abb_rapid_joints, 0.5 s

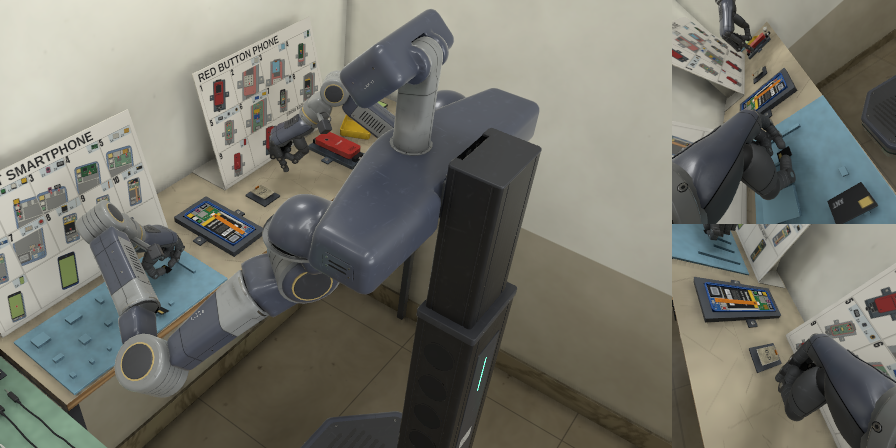R joints 58 51 -59 104 62 -87 -14, 484 -215 76, 0 0 -100, 77 64 0, 0, tips 21 44 80, 17 48 125, 6 44 74, -10 40 66, -22 39 60. L joints 53 60 -71 84 92 -85 -62, 477 184 29, 1 -3 -100, -6 100 -3, 3, tips 18 -33 107, 18 -59 108, 6 -44 65, -10 -41 58, -21 -41 52. Torso joints 537. Base. Camera -434 849 1078, 45 -62 -64, -79 -61 4
T_ROB_R: MoveAbsJ [57.9,50.8,-58.5,104.3,61.9,-87.4,-13.8], vmax, fine, tool0;
T_ROB_R: g_MoveTo 0.0;
T_ROB_R: Set_thumb [21.2,44.5,80.4];
T_ROB_R: Set_index [17.2,47.9,124.5];
T_ROB_R: Set_middle [6.1,43.6,74.2];
T_ROB_R: Set_ring [-10.2,40.1,65.8];
T_ROB_R: Set_little [-21.9,38.7,59.8];
T_ROB_L: MoveAbsJ [53.4,60.2,-70.8,84.5,91.9,-85.0,-62.0], vmax, fine, tool0;
T_ROB_L: g_MoveTo 3.4;
T_ROB_L: Set_thumb [17.5,-33.2,106.8];
T_ROB_L: Set_index [18.2,-58.9,107.7];
T_ROB_L: Set_middle [6.1,-44.4,64.9];
T_ROB_L: Set_ring [-9.9,-41.4,57.9];
T_ROB_L: Set_little [-21.4,-40.9,52.5];
Set_torso [537.1];
Set_base [0.0,0.0,0.0];

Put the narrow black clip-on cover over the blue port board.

T_ROB_R: MoveAbsJ [57.9,50.7,-58.6,104.3,61.9,-87.3,-13.8], vmax, fine, tool0;
T_ROB_R: Set_thumb [21.2,44.6,80.5];
T_ROB_R: Set_index [17.0,47.8,124.8];
T_ROB_R: Set_middle [6.0,43.6,74.2];
T_ROB_R: Set_ring [-10.2,40.2,65.7];
T_ROB_R: Set_little [-21.8,38.7,59.7];
T_ROB_L: MoveAbsJ [39.9,59.6,-73.3,89.7,86.3,-76.4,-47.1], vmax, fine, tool0;
T_ROB_L: g_MoveTo 0.0;
T_ROB_L: Set_thumb [17.8,-37.3,105.1];
T_ROB_L: Set_index [19.0,-55.6,106.5];
T_ROB_L: Set_middle [6.1,-44.2,65.1];
T_ROB_L: Set_ring [-10.2,-40.8,58.4];
T_ROB_L: Set_little [-20.9,-40.9,52.3];
Set_base [0.1,0.0,0.0];
